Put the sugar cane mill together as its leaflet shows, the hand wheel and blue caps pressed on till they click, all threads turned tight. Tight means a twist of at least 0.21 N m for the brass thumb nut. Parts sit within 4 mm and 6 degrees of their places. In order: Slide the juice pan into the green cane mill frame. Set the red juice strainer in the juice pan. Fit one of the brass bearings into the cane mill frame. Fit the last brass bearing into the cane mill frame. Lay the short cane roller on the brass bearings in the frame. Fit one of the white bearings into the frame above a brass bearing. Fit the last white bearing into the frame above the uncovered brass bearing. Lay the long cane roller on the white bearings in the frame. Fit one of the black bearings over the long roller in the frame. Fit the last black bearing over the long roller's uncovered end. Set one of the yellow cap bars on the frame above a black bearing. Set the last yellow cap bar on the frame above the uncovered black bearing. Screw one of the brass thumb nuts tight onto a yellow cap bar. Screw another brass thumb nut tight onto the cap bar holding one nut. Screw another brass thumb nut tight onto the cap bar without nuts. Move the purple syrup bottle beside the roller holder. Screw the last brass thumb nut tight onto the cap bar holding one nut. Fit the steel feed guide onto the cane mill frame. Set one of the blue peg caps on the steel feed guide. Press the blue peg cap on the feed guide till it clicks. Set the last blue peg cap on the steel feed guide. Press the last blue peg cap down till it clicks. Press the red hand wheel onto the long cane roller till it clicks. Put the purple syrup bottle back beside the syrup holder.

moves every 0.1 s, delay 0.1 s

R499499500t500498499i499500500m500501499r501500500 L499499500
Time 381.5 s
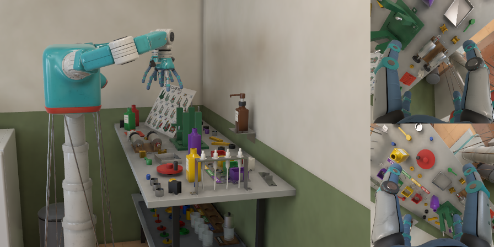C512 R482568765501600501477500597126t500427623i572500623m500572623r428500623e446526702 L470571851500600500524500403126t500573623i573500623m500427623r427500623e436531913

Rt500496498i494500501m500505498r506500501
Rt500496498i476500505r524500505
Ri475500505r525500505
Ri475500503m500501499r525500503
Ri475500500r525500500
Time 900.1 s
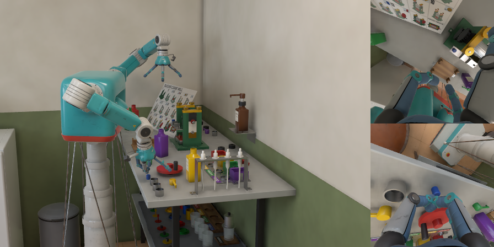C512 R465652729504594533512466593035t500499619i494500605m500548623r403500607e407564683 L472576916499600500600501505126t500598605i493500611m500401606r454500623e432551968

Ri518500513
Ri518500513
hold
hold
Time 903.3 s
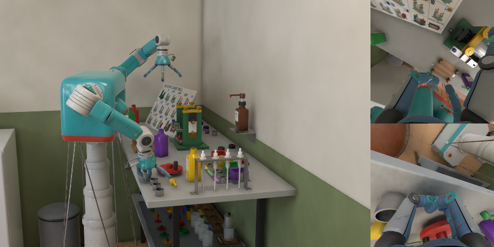C512 R466661729505594533512466593024t500501618i493500602m500538624r403500607e410570683 L472576916499600500600501505126t500598605i493500611m500401606r454500623e432551968

Rm500495500
Rm500496500
Rm500496500
Rm500496500
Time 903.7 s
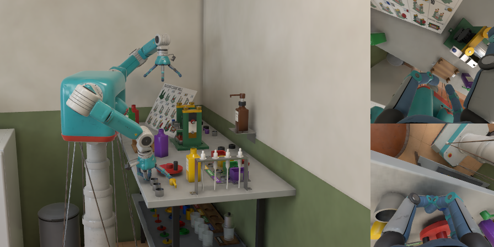C512 R466661729505594533512466593019t500501618i493500602m500533624r403500607e410570683 L472576916499600500600501505126t500598605i493500611m500401606r454500623e432551968

R499502502m500496500
R499499502m500495500
R499495502m500495500
R499489501t500506496m500495500
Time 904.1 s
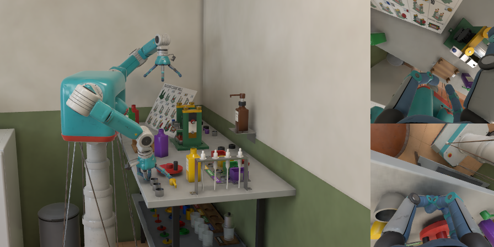C512 R466661729504594533512466593015t500500619i493500602m500529624r403500607e410570683 L472576916499600500600501505126t500598605i493500611m500401606r454500623e432551968

R499482500m500495499
R499483499m500494499
R500488500m500493498
R500493500m500493498
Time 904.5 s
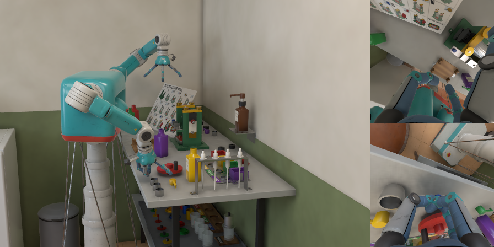C512 R465655729504594533512466593012t500500619i494500603m500526624r403500607e409566683 L472576916499600500600501505126t500598605i493500611m500401606r454500623e432551968

Rm500493498
hold
Rm500493498
R500500500
